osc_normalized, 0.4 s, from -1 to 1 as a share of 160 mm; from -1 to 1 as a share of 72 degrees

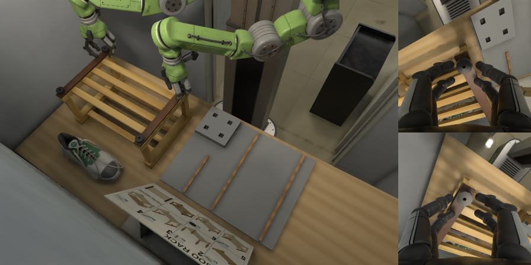R 366 -445 213, 0 0 -100, -53 85 0, 41, tips 18 -28 147, 18 28 147, -18 27 146, -18 -28 147. L 360 -80 214, 1 1 -100, 42 91 1, 40, tips 19 28 147, 18 -28 147, -18 -27 147, -18 27 147. Base. Camera 822 372 1024, -38 -31 -87, -57 82 -4

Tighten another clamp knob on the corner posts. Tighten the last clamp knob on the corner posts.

[-0.080, 0.046, 0.001, 0.001, -0.003, 0.681, 0.35, 0.000, 0.000, 0.000, 0.000, 0.000, 0.000, 0.000, 0.000, 0.000, 0.000, 0.000, 0.000, -0.011, 0.089, -0.003, -0.005, 0.000, 0.681, 0.37, 0.000, 0.000, 0.000, 0.000, 0.000, 0.000, 0.000, 0.000, 0.000, 0.000, 0.000, 0.000, 0.000, 0.000, 0.000]
